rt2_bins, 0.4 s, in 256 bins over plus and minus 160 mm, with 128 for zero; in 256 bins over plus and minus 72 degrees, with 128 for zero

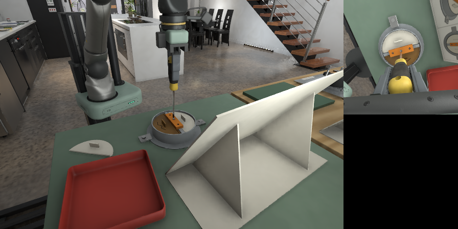R 602 16 209, 0 0 -100, 88 -47 0, 33. Base. Camera 981 -338 388, -63 57 -52, 68 74 -1

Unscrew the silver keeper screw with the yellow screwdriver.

0 128 128 122 128 128 167 202 128 128 128
